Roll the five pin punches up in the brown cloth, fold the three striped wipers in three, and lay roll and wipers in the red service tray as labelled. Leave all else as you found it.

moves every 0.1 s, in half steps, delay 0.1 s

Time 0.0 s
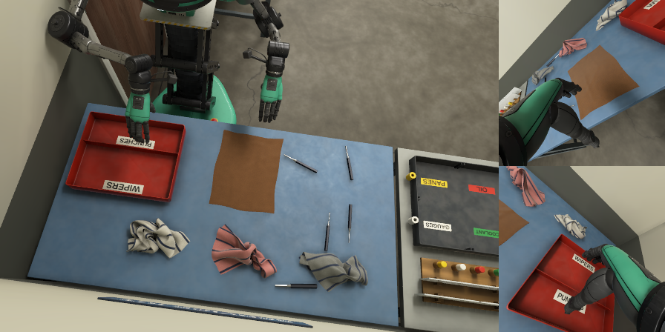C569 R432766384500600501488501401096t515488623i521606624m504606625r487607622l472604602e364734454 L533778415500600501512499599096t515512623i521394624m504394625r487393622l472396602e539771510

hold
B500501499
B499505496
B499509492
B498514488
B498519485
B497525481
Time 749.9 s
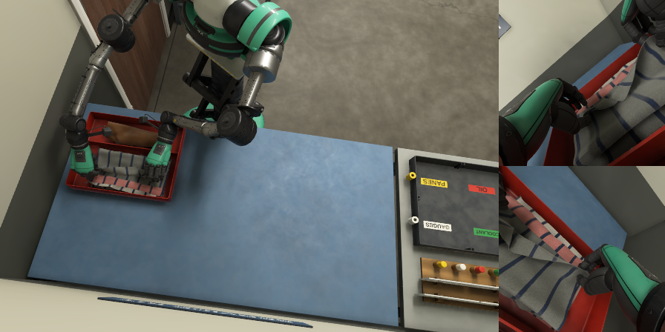C569 R379806356500599511503511401000t514545621i521554625m504556624r488551622l472553609e405731450 L431808353485587454527549583019t515470624i521436625m504436625r487436622l473434609e506728365

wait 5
L503496499501502498500
L503492499503502499500e504488495
L502484494505500498500e505480493
L503478492508500496500
L505476493510500497500
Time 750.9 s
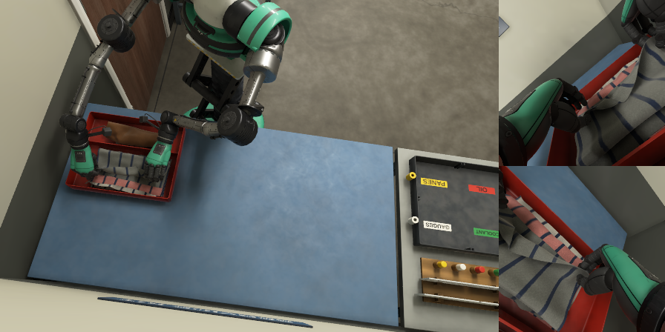C569 R379806356500599511503511401000t514545621i521554625m504556624r488551622l472553609e405731450 L431806353486589456529546584018t515469624i521437625m504436625r487436622l473434609e508724364

L506476494512500496500t500499500i500501500m500501500r500501500l500501500
L506476496515500495500t500495499r500505500l500505500
L504476495515500495500t500499500i500501500m500502500r500502500l500502500
L503478497515500495500t500497499i500501500m500501500r500504500l500504500
L504480495514500496500t500493498i500504499m500502499r500501500l500501500
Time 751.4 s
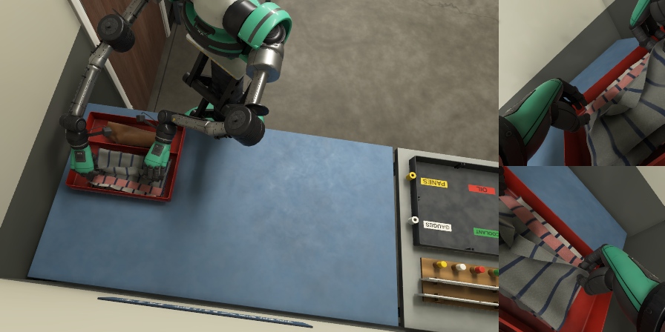C569 R379806356500599511503511401000t514545621i521554625m504556624r488551622l472553609e405731450 L432801352489593466530536588014t515467624i521437625m504437625r487439622l473437610e513720362

L503484497511502498500t500501500i500501500m500501500r500498500l500498500
L503490499507502498500
L502494501503500499500r500498500
L500498500
hold
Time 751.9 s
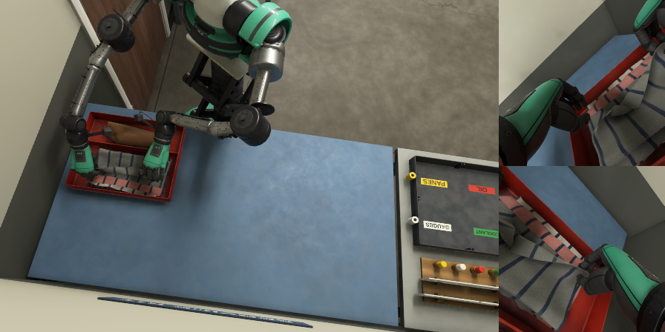C569 R379806356500599511503511401000t514545621i521554625m504556624r488551622l472553609e405731450 L433798352491596474531528591014t515467624i521439625m504439625r487438622l473436610e516717361

Lm500499500
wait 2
Li500499500
Lt514496500i501486502m500495502r500499500
Lt537479492i502460499m499471506r499485503l498496500
Lt547461477i504439486m499440499r497461501l494482499
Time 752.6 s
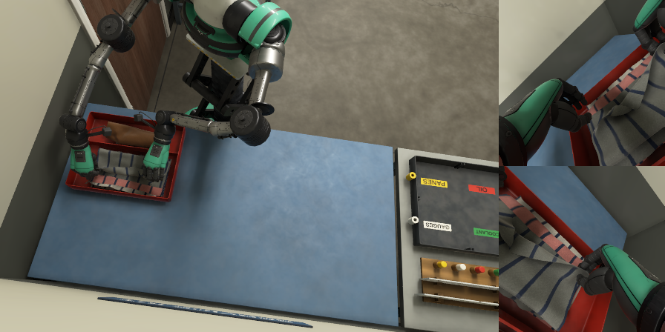C569 R379806356500599511503511401000t514545621i521554625m504556624r488551622l472553609e405731450 L433798352491596474531528591022t533462624i522421627m504428629r487434623l472435610e516717361

Lt534449463i504441475m500430484r496437488l489458489
Lt503447457i503460474m501446476r496436473l490455482
Lt490465470i501480484m501474483l494467482
Lt492486488i500496496m501489491r500489492l498487490
Lt500502501i496511511m500502502r501502501l499493493
